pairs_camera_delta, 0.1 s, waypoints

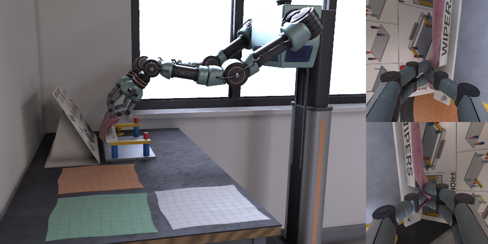R -308 -64 1655, -55 81 -18, -76 -58 -30, 0, tips 0 -8 145, 12 3 147, -12 2 147. L -269 -34 1495, -65 74 19, 76 58 30, 0, tips 0 6 145, 12 -3 147, -12 -4 146. Base. Camera 426, 1 -98 -19

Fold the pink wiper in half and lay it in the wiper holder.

R: position x=+21 y=+37 z=+12 rotation rx=+0.6 ry=+0.2 rz=+0.3 grip=+1 thumb thumb_x=+0 thumb_y=+31 thumb_z=-20 index index_x=+0 index_y=-25 index_z=-15 middle middle_x=+0 middle_y=-25 middle_z=-16 | L: position x=+21 y=+36 z=+12 rotation rx=-0.7 ry=-0.5 rz=+0.1 grip=+1 thumb thumb_x=+0 thumb_y=-31 thumb_z=-21 index index_x=+0 index_y=+27 index_z=-17 middle middle_x=+0 middle_y=+24 middle_z=-14 | base forward=+0 left=+0 turn_left=+0.0
